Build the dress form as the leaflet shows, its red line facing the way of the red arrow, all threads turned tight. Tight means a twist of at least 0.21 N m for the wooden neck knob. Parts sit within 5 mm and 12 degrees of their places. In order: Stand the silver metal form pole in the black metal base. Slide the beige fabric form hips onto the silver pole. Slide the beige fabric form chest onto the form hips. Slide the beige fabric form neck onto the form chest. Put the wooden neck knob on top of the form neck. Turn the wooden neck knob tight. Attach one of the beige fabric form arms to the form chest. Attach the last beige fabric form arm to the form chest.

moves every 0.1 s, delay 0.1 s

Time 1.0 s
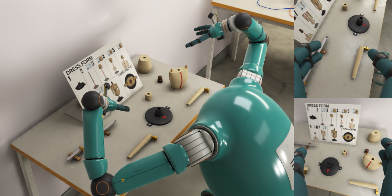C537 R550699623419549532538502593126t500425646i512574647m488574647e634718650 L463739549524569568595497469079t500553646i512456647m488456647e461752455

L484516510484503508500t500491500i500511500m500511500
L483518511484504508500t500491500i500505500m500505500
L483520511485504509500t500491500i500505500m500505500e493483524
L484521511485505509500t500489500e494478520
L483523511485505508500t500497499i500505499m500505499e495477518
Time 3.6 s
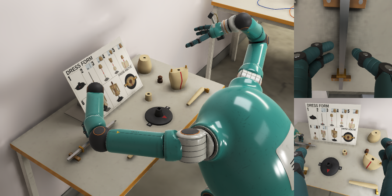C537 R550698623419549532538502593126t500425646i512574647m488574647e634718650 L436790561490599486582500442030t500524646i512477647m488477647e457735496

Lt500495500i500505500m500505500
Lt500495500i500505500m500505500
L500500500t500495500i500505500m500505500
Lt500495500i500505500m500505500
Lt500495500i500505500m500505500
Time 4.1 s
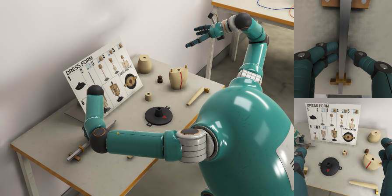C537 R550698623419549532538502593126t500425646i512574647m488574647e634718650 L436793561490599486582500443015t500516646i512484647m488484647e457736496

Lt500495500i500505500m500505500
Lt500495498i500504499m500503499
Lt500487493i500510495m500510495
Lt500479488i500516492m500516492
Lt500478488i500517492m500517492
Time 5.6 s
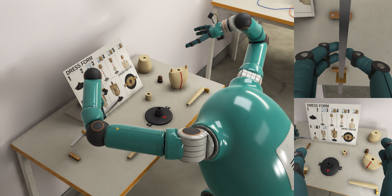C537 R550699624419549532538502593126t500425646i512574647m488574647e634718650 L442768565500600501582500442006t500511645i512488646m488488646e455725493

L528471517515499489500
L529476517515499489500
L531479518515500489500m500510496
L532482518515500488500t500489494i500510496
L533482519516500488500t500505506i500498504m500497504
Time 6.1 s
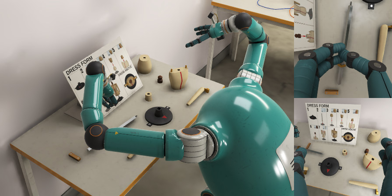C537 R550698623419549532538502593126t500425646i512574647m488574647e634718650 L458754575520594529582501443000t500501640i512496643m488496643e455725489

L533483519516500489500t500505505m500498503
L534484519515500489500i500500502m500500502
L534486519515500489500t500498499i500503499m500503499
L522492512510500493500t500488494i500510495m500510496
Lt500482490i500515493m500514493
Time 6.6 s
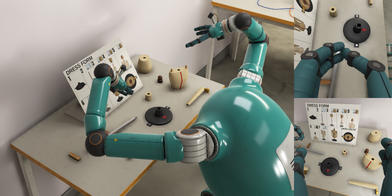C537 R550699624419549532538502593126t500425646i512574647m488574647e634718650 L476745586536576553582500443000t500504644i512495646m488495646e455731487

Lt500489495i500509496m500508496
L500500500t500495498i500504498m500504498
L500501501498500503500t500501499i500499499m500499499
L500504502495501506500t500515501i500487501m500487501
L498510502492501509500t500522501i500478501m500476501
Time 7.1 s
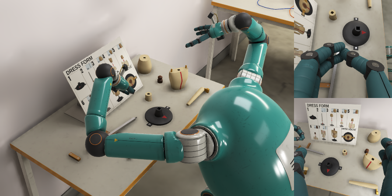C537 R550698623419549532538502593126t500425646i512574647m488574647e634718650 L477745586534579551582502443000t500505644i512493645m488493645e455731489

L495516503490501511500t500525502i500479501
L493521502488502513500t500519501i500483501m500484501
L491525500487502513500t500510500i500491500m500492500
L488528498487501512500t500504500
L485531495487501512500
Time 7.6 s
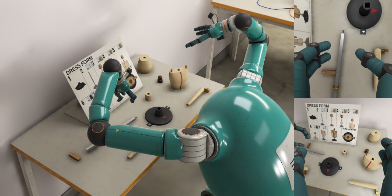C537 R550699624419549532538502593126t500425646i512574647m488574647e634718650 L473756586518592534580506440044t500531645i512470647m488470647e456727496

L484533492486502512500
L483534490485503511500
L483534489485503509500
L483534487486502508500
L487530489488502506500
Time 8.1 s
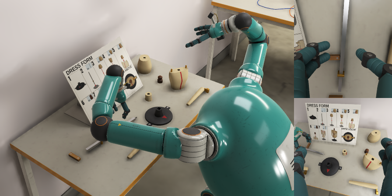C537 R550699624419549532538502593126t500425646i512574647m488574647e634718650 L463776580500600505576503435046t500532645i512469647m488469647e458729504

L491525492490502505500
L496515497494502503500
L499506499
hold
hold
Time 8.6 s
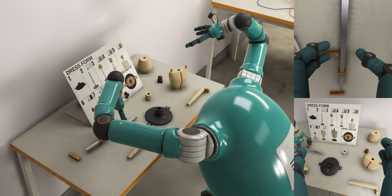C537 R550698624419549532538502593126t500425646i512574647m488574647e634718650 L460783578495600495574500433046t500532645i512469647m488469647e459730507

L500510499t500499500i500502500m500502500
L500519498500499500500t500495500i500505500m500505500
L500521498
L500517500t500495500i500505500m500505500
L500515499t500495500i500505500m500505500
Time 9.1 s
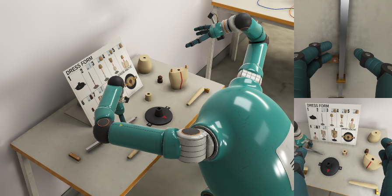C537 R550699623419549532538502593126t500425646i512574647m488574647e634718650 L460791577495600495575500433037t500527645i512473647m488473647e459734506

L499513499t500495500i500505500m500505500
L499507500t500495500i500505500m500505500
Lt500495500i500505500m500505500
Lt500495500i500505500m500505500
Lt500495500i500505500m500505500
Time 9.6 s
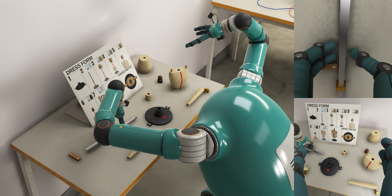C537 R550698623419549532538502593126t500425646i512574647m488574647e634718650 L460795577495600495575500433023t500520645i512480647m488480647e460736506

Lt500495500i500505500m500505500
Lt500495500i500505500m500505500
Lt500495500i500505500m500505500
Lt500495500i500505500m500505500
Lt500499500i500501500m500501500
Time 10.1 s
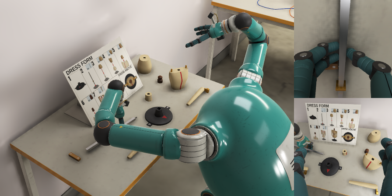C537 R550698623419549532538502593126t500425646i512574647m488574647e634718650 L460795577495600495575500433009t500513646i512486647m488487647e460736506

Lt500492496i500507497m500507497
Lt500483491i500513494m500514494
Lt500478488i500517492m500518492
L500498500m500517492
L500487500t500479489i500517493m500518492
L500472501501500500500
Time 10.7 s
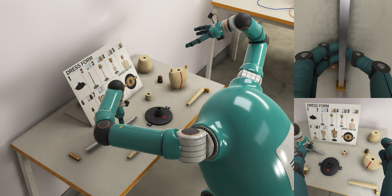C537 R550699624419549532538502593126t500425646i512574647m488574647e634718650 L460794577495600494575500433006t500511645i512488646m488488646e460736506

L502458502503500498500
L505451503505500495500
L509451505509499492500
L514456506513499490500
L517462508514499488500
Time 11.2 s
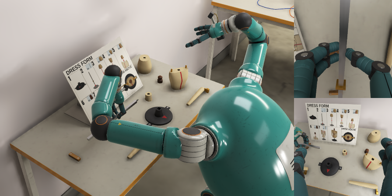C537 R550698624419549532538502593126t500425646i512574647m488574647e634718650 L463771579504600506575501434006t500511645i512488646m488488647e458727503

L518468509514500488500
L520471510515500488500
L521474511515499488500
L521476511514499487500
L522478511514500487500
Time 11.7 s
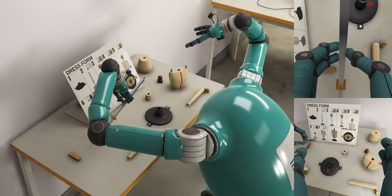C537 R550698623419549532538502593126t500425646i512574647m488574647e634718650 L474754585525591533576503435006t500511645i512488646m488488647e456727496

L523480511515499487500
L523481512515499488500
L523481512515500488500
L523482512515500487500
L523484512514499487500
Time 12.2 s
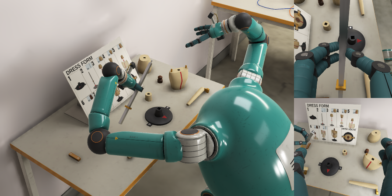C537 R550698624419549532538502593126t500425646i512574647m488574647e634718650 L487743592543571556577503436006t500511645i512488646m488488647e456734493

L524486512514499487500
L524487512515499488500
L523488512515499488500e505523499
L522489512515499487500e506524500
L521491512515499487500e509528502
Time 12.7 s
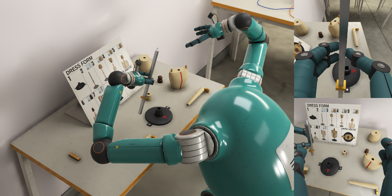C537 R550698623419549532538502593126t500425646i512574647m488574647e634718650 L500735599555541573579502439006t500511645i512488646m488488646e458746492

L521494511515499487500
L519496510514499488500
L516504509512499489500
L512510507510499491500
L507517503506499495500
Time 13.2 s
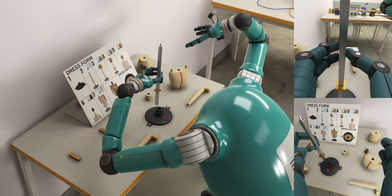C537 R550699624419549532538502593126t500425646i512574647m488574647e634718650 L510735605559508580581500441006t500511645i512488646m488488646e466766493

L502519500
L500513500
L500505500
hold
hold
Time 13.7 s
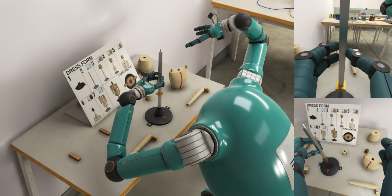C537 R550699624419549532538502593126t500425646i512574647m488574647e634718650 L511740606559505581581500441006t500511645i512488646m488488646e469771492

L499501499499497500500
L498503499500495500500
L499506499500495500500
L500509499
L500511499
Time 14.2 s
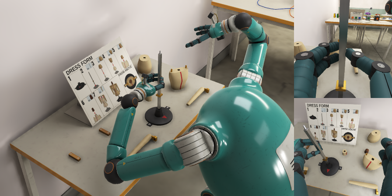C537 R550698623419549532538502593126t500425646i512574647m488574647e634718650 L510743605554506584584500446006t500511645i512488646m488488646e468771489

L500514500
L500514500
L500514500
L500512500
L500510500
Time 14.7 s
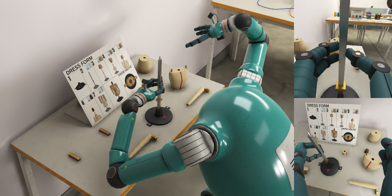C537 R550699624419549532538502593126t500425646i512574647m488574647e634718650 L510750605554506584584500446006t500511645i512488646m488488646e471775488

L500506500
hold
hold
R499502501496501502500t500505500i500495500m500495500 L499502498t500489495i500509496m500510496
R497504503492503504500 L498502497t500501500i500501500m500501500
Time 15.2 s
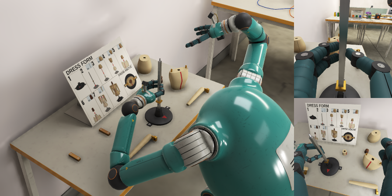C537 R550699624418548532538504592126t500426646i512572647m488572647e634719650 L510751605554505584584500446006t500511645i512488646m488488647e472776487

R493509507488505506500t500504500i500496500m500496500 L498501497t500501500i500499500m500499500
R488515512486506507500t500504501i500497501m500497501 L498501497t500502500i500497500m500497500
R483522517485507507500t500501500i500499500m500499500 L498501497t500503500i500496500m500496500
R480526521484508506500t500504501i500497501m500497501 L497500496t500508500i500492500m500492500
R476530525485508504500t500498499i500502499m500502499 L496499493t500516500i500485500m500485500
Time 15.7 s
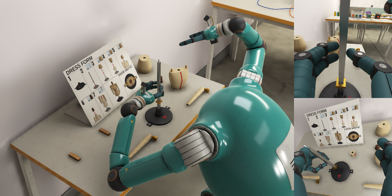C537 R544706630416547529546529584118t500432646i512567647m488567647e633728651 L509752603554506584584500446014t500515645i512484647m488484647e472777485

R474533529486509502500t500499499i500501499m500501499 L494499490t500522500i500478500m500479500
R474534531488510500500t500498499 L490499486t500526500i500474500m500475500
R473534532490510499500 L487498481t500527500i500473500m500473499
R473534532492509497500 L485493477498501502500t500525500i500472499m500473499
R473533533493509496500 L485488475496502504500t500528499i500477500m500473499
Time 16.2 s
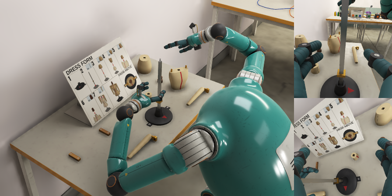C537 R530725646421553531558548566120t500431645i512568647m488568647e633737650 L504751596554506584584500446082t500550646i512451647m488452647e471777479

R474532533495510495500 L489479478495503504500t500518501i500481500m500479500
R475530532496510495500 L492473483495503504500t500512500i500488500
R477528531498510494500e481482507 L495470487495502504500
R478526530499509494500e471502509 L497471489495501504500t500503499e484469497
R478525530500509493500e463518510 L497471490496500504500
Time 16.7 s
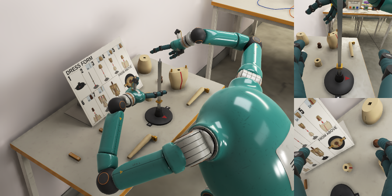C537 R517742663433563540573546551120t500431645i512568647m488568647e628727653 L500738585556518581582501443126t500574646i512426647m488426647e463764472

R476528532501511492500e455523508 L497467489496499504500
R474531533503512490500e453520506 L498466489495499503500
R474530535505513490500e452516503 L498463489496498503500
R476531535506514489500 L499465490496497503500
R478527533507514489500 L499464490496496503500
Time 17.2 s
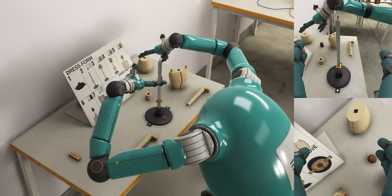C537 R504758682455571554589531534120t500431645i512568647m488568647e604737656 L499720579552528580583502445126t500575645i512426647m488426647e457747471

R480526531508514489500 L500463490496495502500
R483524529509514490500 L500464491496493502500
R485523526509513491500 L501466492496492502500
R488520522509512491500e463501489 L501472493497492501500
R492515517509511492500e469496490 L501480495497492500500
